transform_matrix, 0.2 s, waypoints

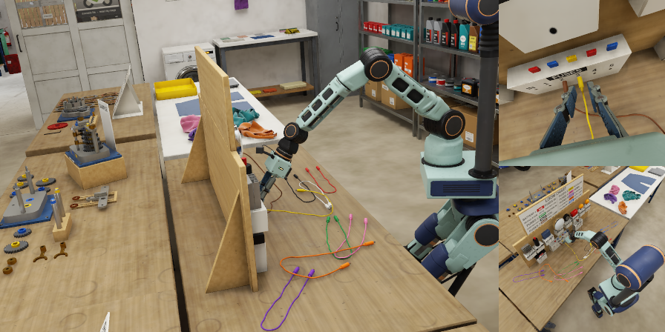R 689 215 84, 53 22 -82, 38 -92 0, 28. Base. Camera 286 1905 855, 22 -91 -34, -97 -20 -10
matrix: 0.755 0.382 0.533 0.689 0.311 -0.924 0.221 0.215 0.577 -0.001 -0.817 0.084; gripper: 0.028
base: 0.000 0.000 0.000

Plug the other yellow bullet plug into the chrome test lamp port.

matrix: 0.784 0.279 0.554 0.661 0.227 -0.960 0.161 0.183 0.577 0.000 -0.817 0.099
